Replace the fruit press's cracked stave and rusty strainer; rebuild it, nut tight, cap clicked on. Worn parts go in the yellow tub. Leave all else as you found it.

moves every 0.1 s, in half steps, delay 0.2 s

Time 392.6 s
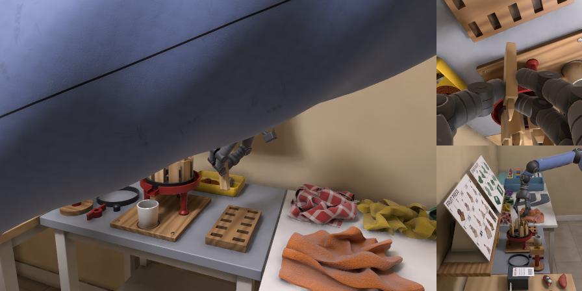C514 R504554430468590528425494434007t500486676i515516678m485514678e547471296

R438448506500538490500e479460513
R442448504500538490500e476454514
R442448504502538491500e472452518
R441450506504538493500e469454521
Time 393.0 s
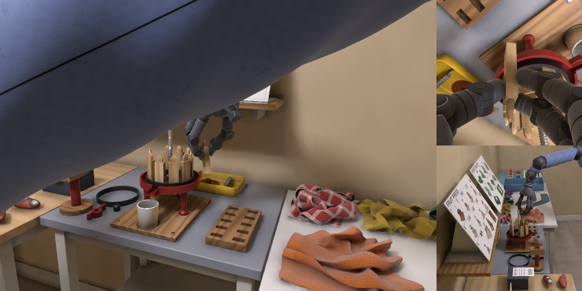C514 R491544432484592535409500458007t500486676i515516678m485514678e543462299

R437454508505538494500e466452529
R429460514508536494500
R423466522508536494500
R415474528509538495500
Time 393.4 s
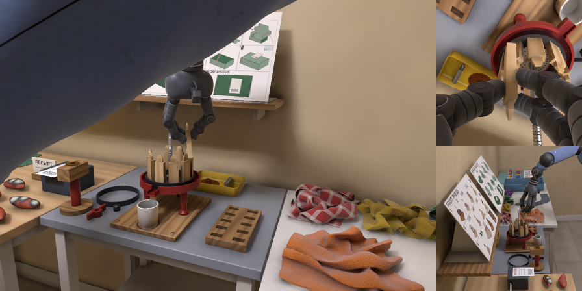C514 R479534433499591541401506484007t500486676i515516678m485514678e535451305

R411482536511538496500e434442580
R411490539514536496500
R417492541515536497500
R433498541515536497500
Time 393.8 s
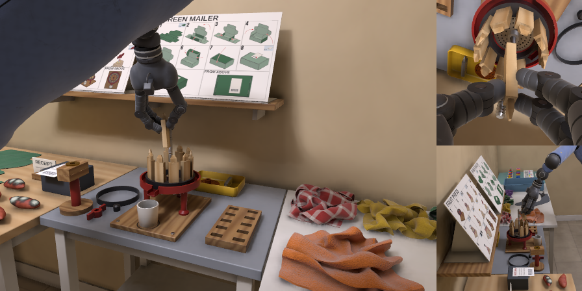C514 R462531441514588546401509512007t500486676i515516678m485514678e521438322

R450502542517536498500e428464575
R474508538518536500500e420452551
R493514533518534500500e430460538
R514528527517530501500e460490539
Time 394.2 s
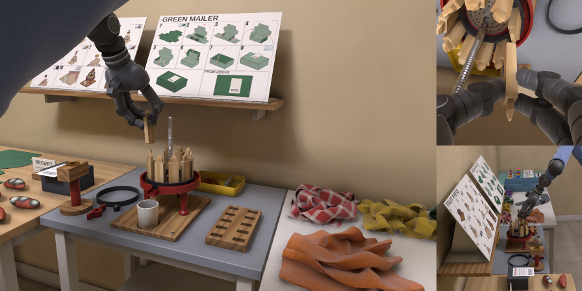C514 R452532449527582551408507538007t500486676i515516678m485514678e504429337

R525548523515526504500e491518542
R526566516509520508500
R515574507505512509500
R506564502502506507500
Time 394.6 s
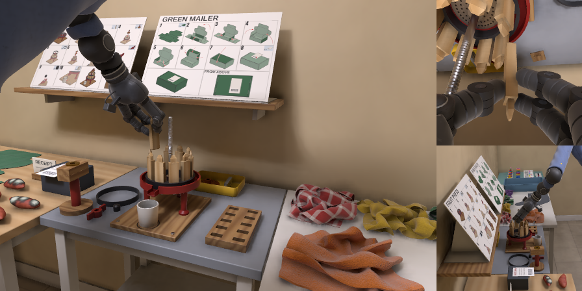C514 R456541455535578552417500556007t500486676i515516678m485514678e500430345

R498546499
R494524498
hold
hold
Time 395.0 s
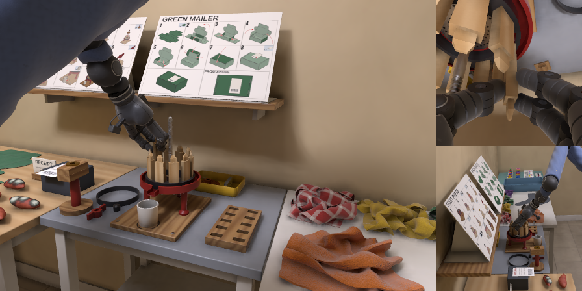C514 R457552455534579552419497558007t500486676i515516678m485514678e503436351

hold
hold
R498500499500494500500
R497502497502490501500e522510482
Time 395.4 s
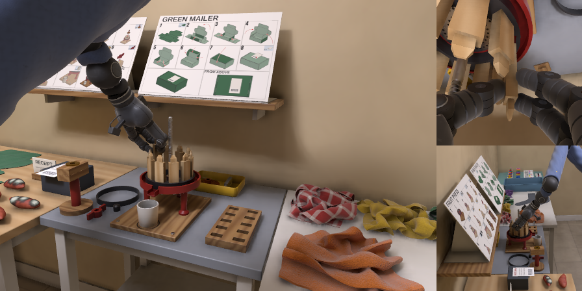C514 R457552455534579552419496558007t500486676i515516678m485514678e503436351

R497504495500490503500
R497504497
R497506500
R497508500500498500500
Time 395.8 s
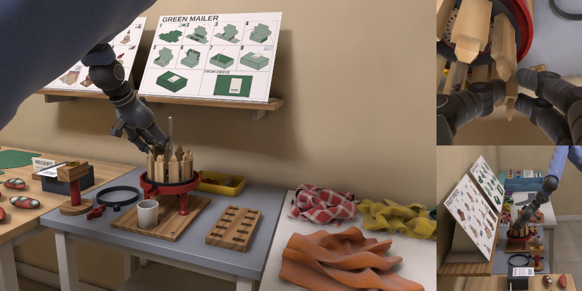C514 R457553454530579554415495553007t500486676i515516678m485514678e506437348

R497508500
R498506499
R497508497
R496508499
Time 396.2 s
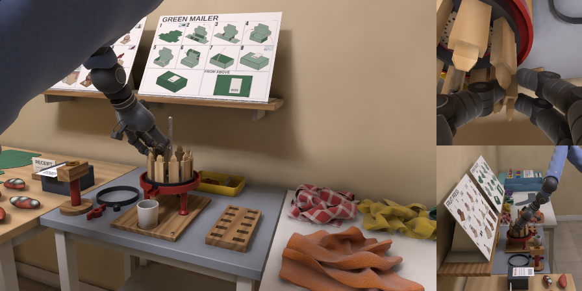C514 R457555454529579554415495552007t500486676i515516678m485514678e507439349

R497508500
R497506500
R498508499
R498508499t500510496i500491497m500491497
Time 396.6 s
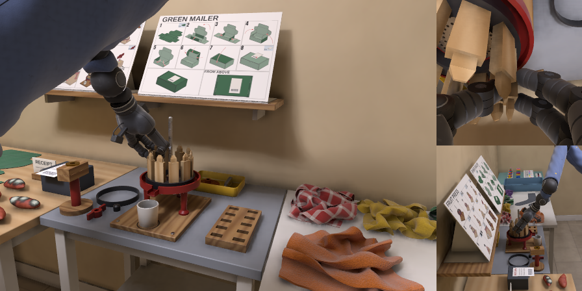C514 R457557454529579554415495552007t500486676i515516678m485514678e508440350

Rt500503499i500497499m500497499
R496500499t500499500i500501500m500501500
Rt500498500i500502500m500502500
Rt500497500i500503500m500503500
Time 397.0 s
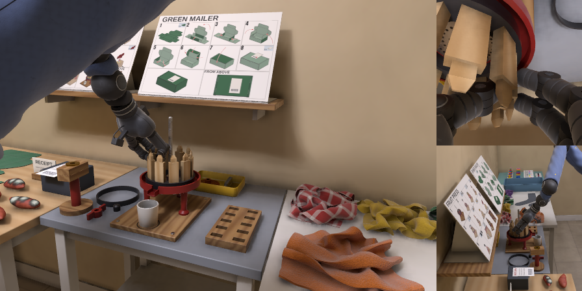C514 R457559454529579554415495552009t500484677i515516678m485515678e508441350

Rt500496500i500504500m500504500
Rt500492500i500507500m500507500
Ri500504500
hold
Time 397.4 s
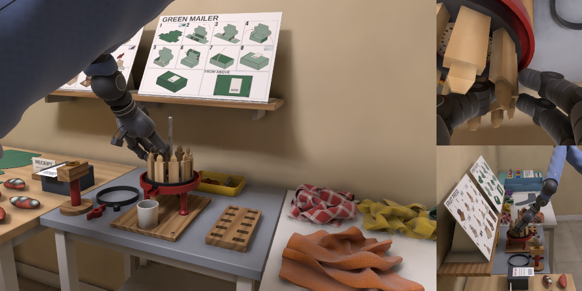C514 R457559454529579554415495552018t500479677i515521678m485519678e508441351

Ri500501500
hold
hold
R497476500
R497454500t500499500e498480477
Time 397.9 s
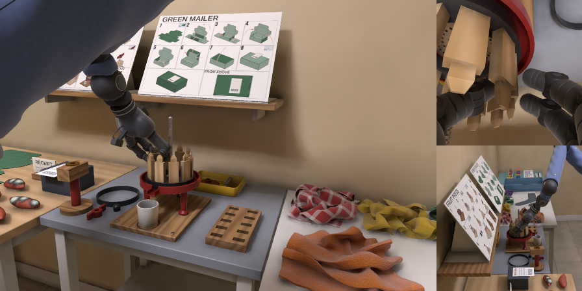C514 R457559454529579554415495552026t500475677i515524678m485523678e508441351

R496444499e494474472
R490450500497498500500
R471468497489496501500
R449482497482492503500
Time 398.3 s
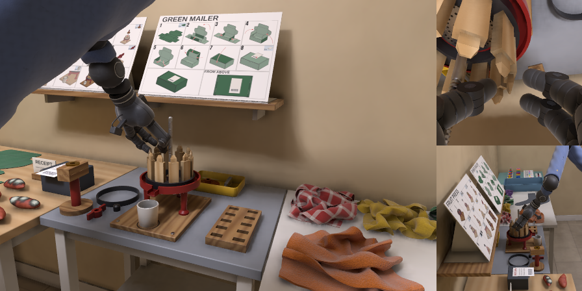C514 R456549454529579554415496552026t500475677i515524678m485523678e506436346

R421496492473488504500
R405502487468484507500e457492540
R396504482467484509500
R397502480466482510500t500496500i500504500m500505500
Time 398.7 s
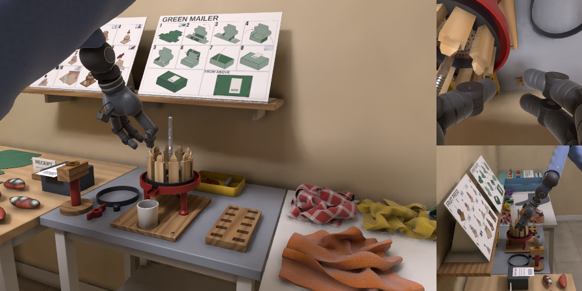C514 R442548452522588541411502545027t500475677i515524678m485523678e499433351

R398506479466480510500t500488500i500513500m500513500
R398508479466480513500t500487500i500513500m500513500e464510550
R398508479467482515500e464512550
R400504480469482516500e465516552
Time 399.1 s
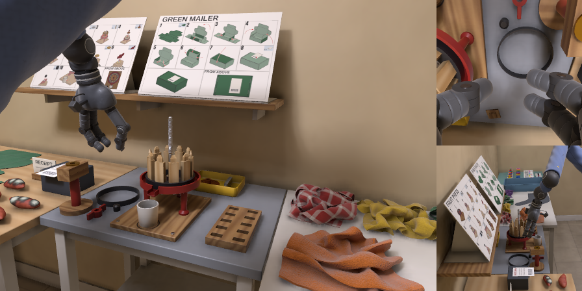C514 R421550447512597521405505532046t500465677i515533678m485533678e490433361

R415504484473484514500
R433508487478486511500
R461518491486492507500
R481526495493496505500
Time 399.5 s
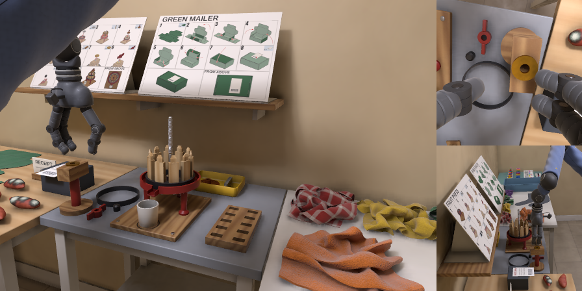C514 R403551443502600503402501520054t500461677i515537678m485537678e482436370

R494520498
hold
hold
R496498499
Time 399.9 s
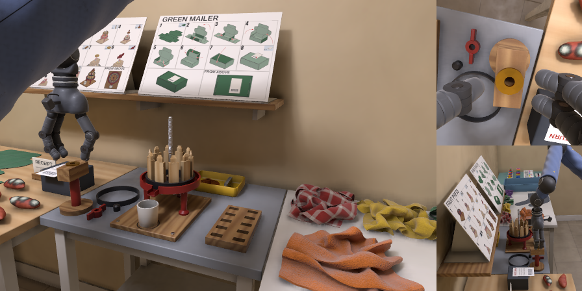C514 R401555442500600500402500519054t500461677i515537678m485537678e483439373

hold
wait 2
R498500499
hold
hold
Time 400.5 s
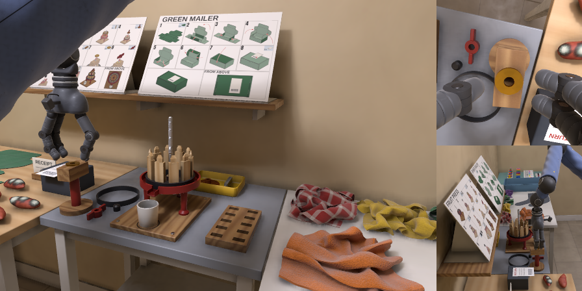C514 R401555442500600500402500519054t500461677i515537678m485537678e483439373

hold
R497512500500504500500
R496528502500508500500
R497546500
R497554500e504528524
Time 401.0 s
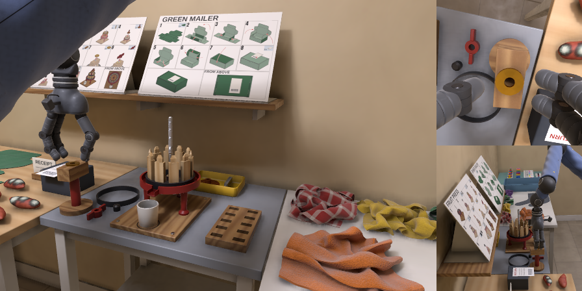C514 R401557442500600500402500520054t500461677i515537678m485537678e483441375

R497554500
R497550500
R500542497
R501530498
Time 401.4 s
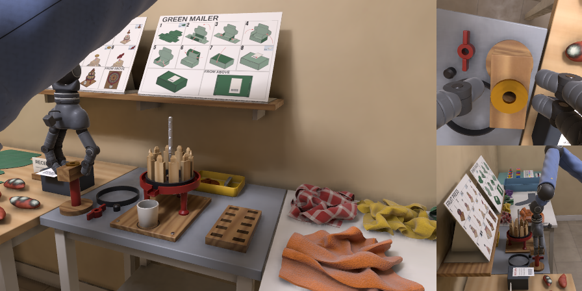C514 R401568442500600500402500522054t500461677i515537678m485537678e484447380

R501520498
R504514498
R503508497
hold
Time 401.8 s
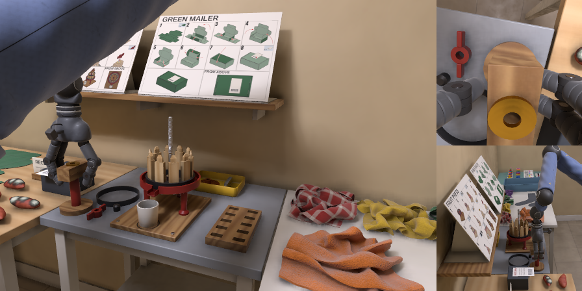C514 R402574442500600500402500522054t500461677i515537678m485537678e485450382

hold
Rt500504500i500496500m500495500
Rt500505500i500495500m500494500
R497498500t500505500
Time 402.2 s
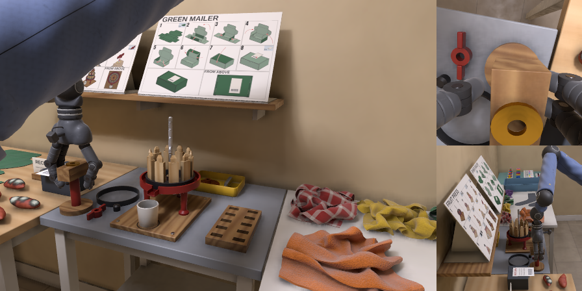C514 R402576442500600500402500522053t500462677i515537678m485536678e486450382

Rt500505500i500495500m500494500
Rt500505500i500495500m500494500
Rt500505500i500495500m500494500
Rt500505500i500495500m500494500
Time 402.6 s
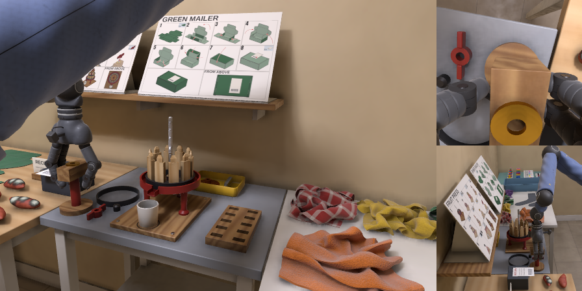C514 R402576442500600500402500522039t500468677i515530678m485529678e486450382

Rt500505500i500495500m500494500
Rt500505500i500495500m500494500
Rt500505500i500495500m500494500
Rt500505500i500495500m500499499
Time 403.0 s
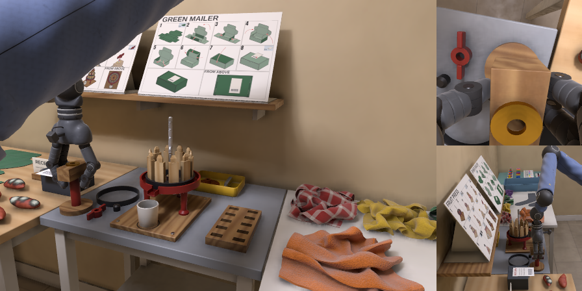C514 R402576442500600500402500522027t500474677i515525678m485522679e486450382

Rt500505500i500495500m500500499
Rt500505500i500495500
Rt500505500i500501500
Rt500505500
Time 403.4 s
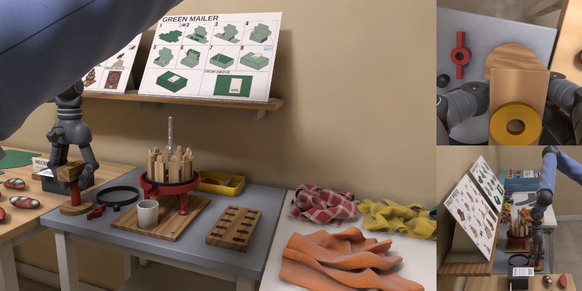C514 R402576442500600500402500522018t500480677i515520678m485522678e486450382

Rt500509496i500491497m500492497
Rt500516492i500483494m500485495
Rt500518491i500481493m500483494
Ri500484494m500483494
Ri500486495
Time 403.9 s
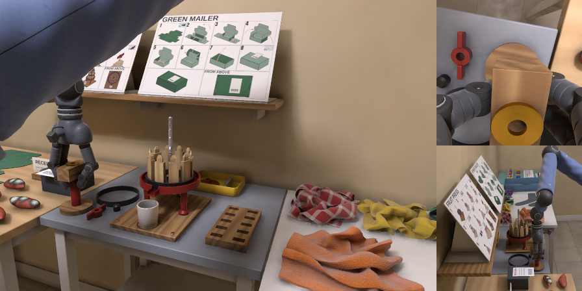C514 R402576442500600500402500522013t500484676i515518677m485520678e486450382

hold
hold
hold
hold
R497496500
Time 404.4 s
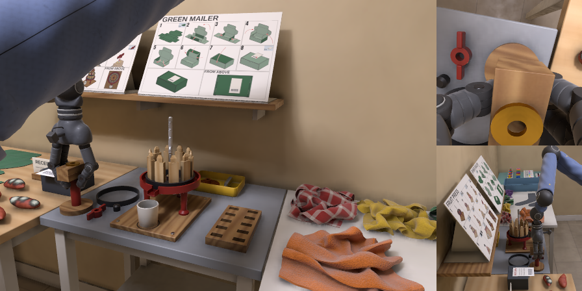C514 R402576442500600500402500522012t500484676i515517677m485520677e486450382

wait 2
R498476499
R500456500e495474481
R506442499t500519491i500485495
R514436501500502500500
R536432504t500522489i500483493m500481493
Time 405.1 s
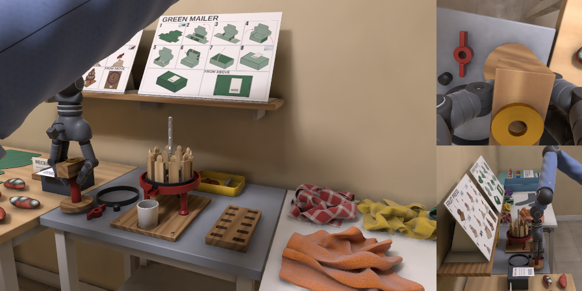C514 R403570442500600500402500522012t500484676i515517677m485520677e486446378

R553428505500502500500t500524488i500481492m500479492
R566422505502502501500t500525486i500480491m500478491e530466439
R569414505502504501500t500525487e525462435
R567412506e520464438
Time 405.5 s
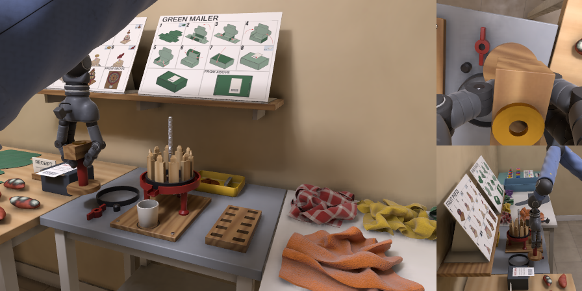C514 R411557443499600501403499523012t500484676i515517678m485519678e491439367

R565412506500502500500e516468443
R566414508501504498500e512468445
R569416505501504498500e508468447
R569416505500502500500e490454440
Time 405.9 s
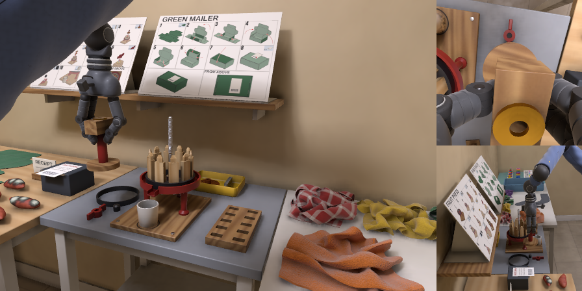C514 R426539444498600502403497525011t500485675i515517677m485519678e495432354

R567414506500502500500e474444437
R565410506501504498500e473450444
R565412506501504498500e480464458
R570416506500504500500e475466464
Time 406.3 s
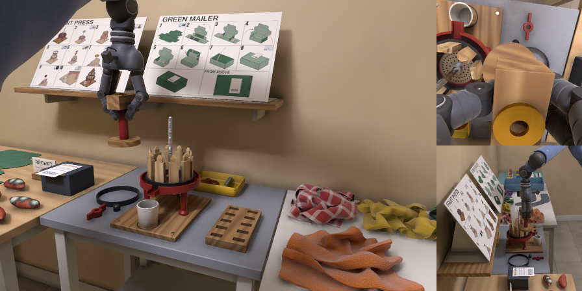C514 R441522445497600502404497527011t500485675i515517677m485519678e492422342

R573422506498504499500e454454462
R574434501498504496500e449456471
R572450497497504495500e461470484
R565472496497504495500e480488496
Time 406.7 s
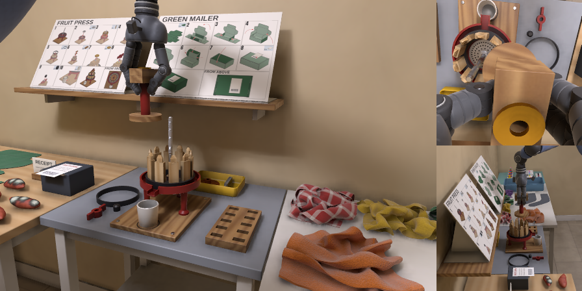C514 R457505447497600502405496530011t500485675i515517677m485519678e485414334

R550490499498504496500e489496504
R527510499498502496500
R507520498
R496516499
